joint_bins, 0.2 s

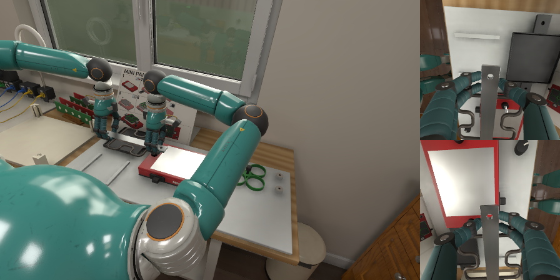R joints 127 48 -73 103 107 -94 -95, 446 -24 158, 0 0 -100, -100 1 0, 24, tips 0 -21 145, 12 20 147, -12 20 147. L joints 142 73 -99 114 -65 82 65, 449 167 157, 0 1 -100, 100 -1 0, 24, tips 0 21 145, 12 -20 146, -12 -20 146. Torso joints 384. Base. Camera -126 -317 636, 81 16 -56, 26 -96 11

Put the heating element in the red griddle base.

121 152 130 131 128 124 106 18 128 128 128 128 128 128 128 128 128 128 98 131 105 132 125 135 18 128 128 128 128 128 128 128 128 128 127 128 128 128
